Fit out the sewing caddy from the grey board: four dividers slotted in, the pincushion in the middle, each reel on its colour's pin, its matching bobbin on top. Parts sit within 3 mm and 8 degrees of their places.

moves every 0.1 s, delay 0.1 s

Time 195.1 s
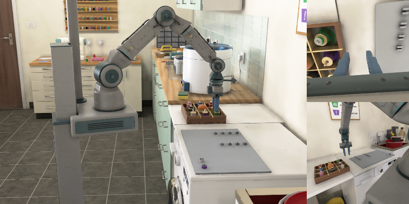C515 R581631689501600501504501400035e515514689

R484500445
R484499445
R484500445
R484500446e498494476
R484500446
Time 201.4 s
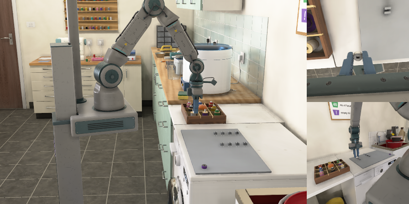C515 R556630683500600500504500400019e502500683

R503501556
R503502554
R503504549
R502507538
R501509525
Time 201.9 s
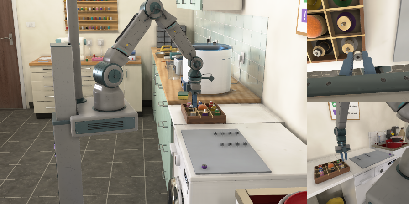C515 R557631710500600500504500400019e500504697

R501506512
hold
hold
hold
hold
R500504499
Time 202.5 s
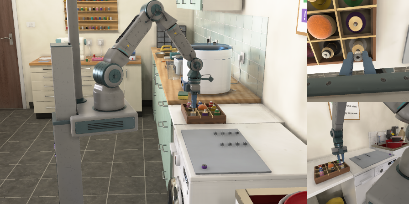C515 R557633715500600501504501400019e501507701

R499508499
R499511500
R500512500
R501512500
R500511500
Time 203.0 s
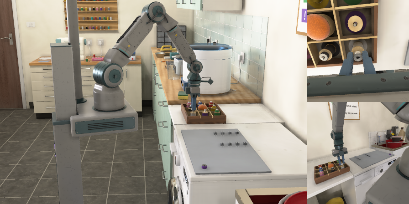C515 R557637715500600501504501400019e503509702

R500507500
hold
hold
R500503500500500500510
hold
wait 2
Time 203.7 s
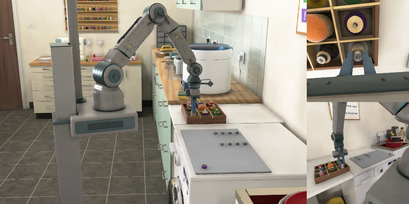C515 R557640715500600501504501400019e505510702

hold
hold
hold
hold
hold
hold
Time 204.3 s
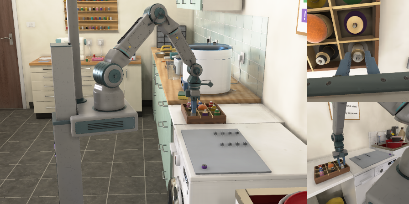C515 R557640715500600501504501400029e505511702

R500489500
R500479497
R499475483
R498480467
R499488453
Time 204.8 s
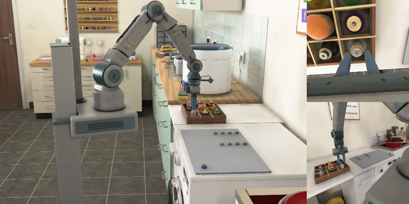C515 R557634712500600501504501400029e502507699

R498496446500500500506
R497500444
R497500444
R498499444
R497500444e505497475
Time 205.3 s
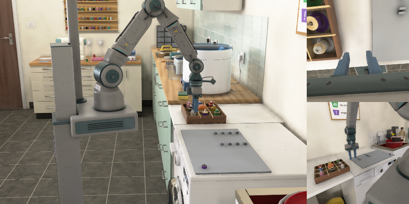C515 R556631686501600501504501400035e502501684

R497500444
R498500444
R498500443
R498500443
R498499444
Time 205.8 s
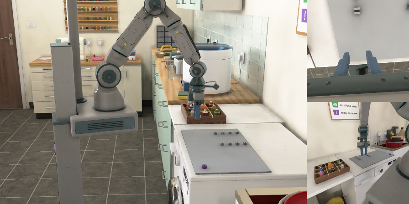C515 R555631656501600501504501400035e505500670

R498499444
R497500444
R497500444
R498500444
R498500444
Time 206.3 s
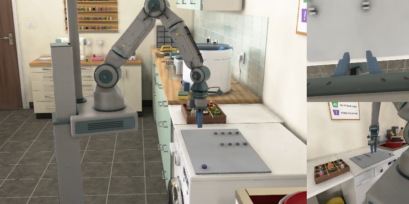C515 R553630624501600501504501400035e507502650

R498500444
R498500444499501500500
R498500444
R498500444
R498499444500500500500
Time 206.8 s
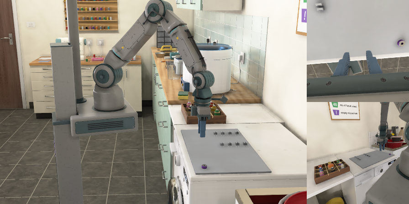C515 R552630598501600500503500400035e508506638

R498500444
R498502446e504519472
R498506451e505520474
R499517469
R499528487
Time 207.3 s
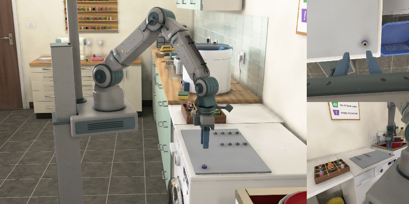C515 R551631570501600501503501400035e510515623

R500529498
R500522500
R500511500
R500504501
hold
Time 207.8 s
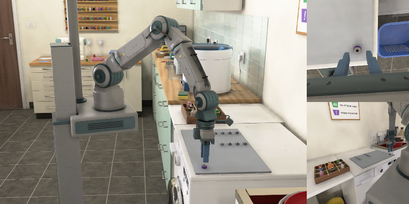C515 R551643566501600501503500400035e513523617

hold
R500508500
R500517500
R500520500
R500516500
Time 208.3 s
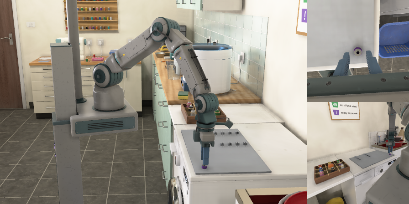C515 R551646566501600500503500400035e514525616

R500509500
hold
hold
R499500500500500500465
hold
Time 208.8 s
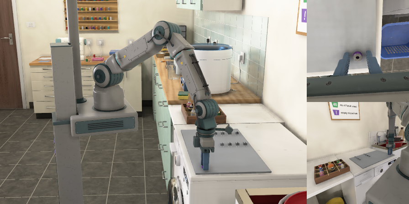C515 R551651566501600500503500400035e515527615

R500500500
hold
hold
hold
R500488500
R500475501
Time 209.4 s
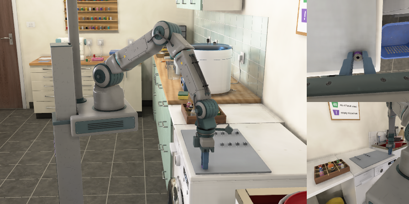C515 R551651566501600500503500400019e515527615

R501461506
R502456514
R504461529
R505473543
R508487553
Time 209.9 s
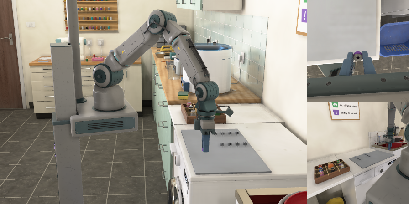C515 R552633572501600500503500400019e510515623

R509496557
R509500558
R508500558
R508500558
R508500558e501493534
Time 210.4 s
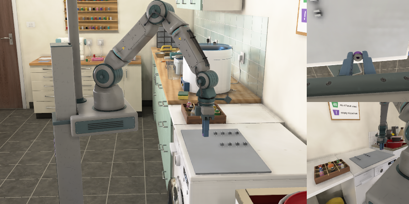C515 R556630601501600500503500400019e509507640

R509500558
R508500558
R508500558
R509500557
R509500558
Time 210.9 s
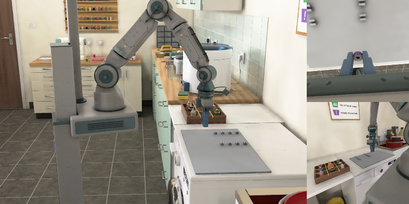C515 R561630631501600500503500400019e509503657

R509500558
R508500558
R508500557
R509500558
R509500558
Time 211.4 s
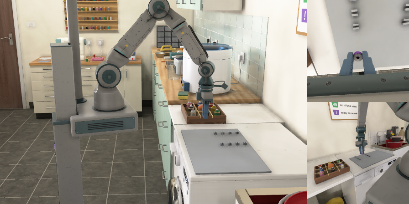C515 R565630661500600500503500400019e509504673

R509500558
R509500557
R509501557
R509501557e499511532
R508502556500499500500
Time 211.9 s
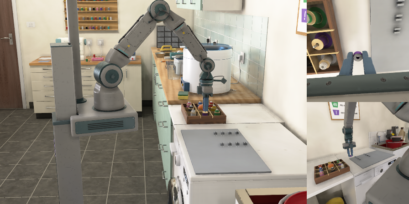C515 R570630691500600500503500400019e508507689

R507503552
R506507539
R504509525
R502507512
hold
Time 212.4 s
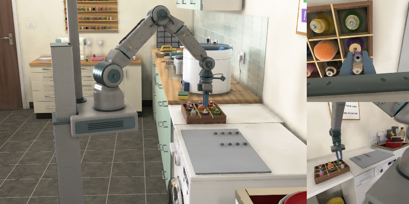C515 R573633714500600500504500400019e509514701

hold
hold
hold
R500503500
R500507499
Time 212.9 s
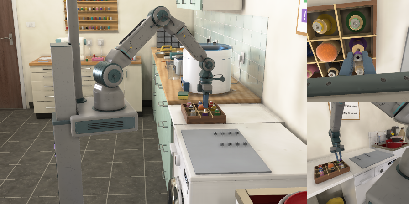C515 R573633715500600500504500400019e509514702

R500511499
R500512500
R500512500
R501511500
R500507499
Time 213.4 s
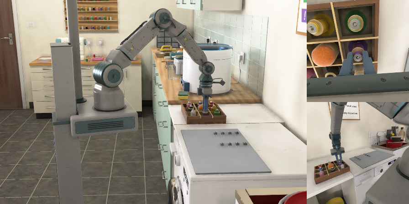C515 R573639715500600500504500400019e512517703

hold
hold
R500501499500500500510
hold
hold
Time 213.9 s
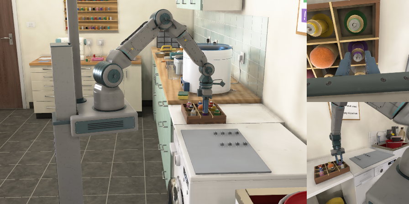C515 R573640715500600501504501400029e512518703

R500500500
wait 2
R500491500
R500480500
R500467500
R499459500
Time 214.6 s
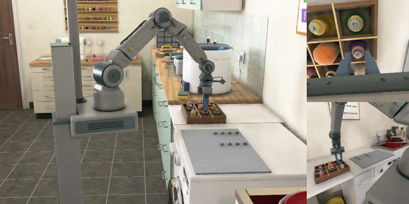C515 R573635715500600500504500400029e511516702

R500454500
R499453501500500500540
R496455505500500500540
R491458511500500501540
R485466521500500501540
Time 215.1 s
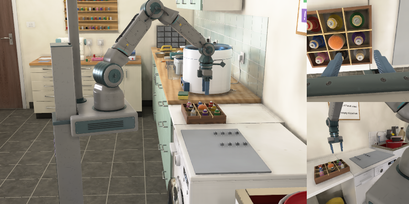C515 R572612716501600501504500400078e501505698

R481474529500500500532
R478484534
R477491534
R482497526
R488498517
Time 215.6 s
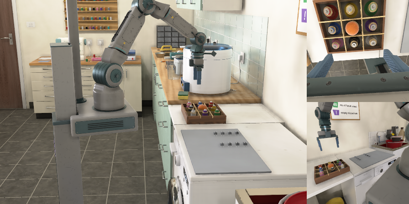C515 R561601732501600500504500400110e491500700

R495499508
hold
R500500500
hold
hold
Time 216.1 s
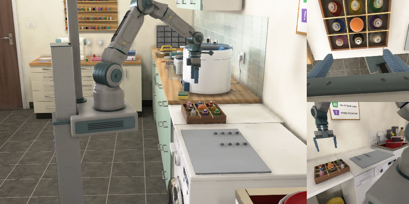C515 R559601735500600500504500400110e489499701

hold
hold
hold
hold
hold
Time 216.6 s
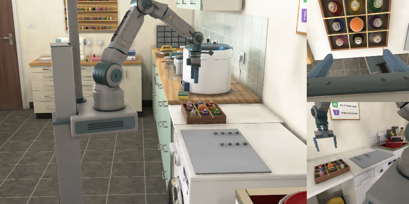C515 R559601735500600501504500400110e489499701

done
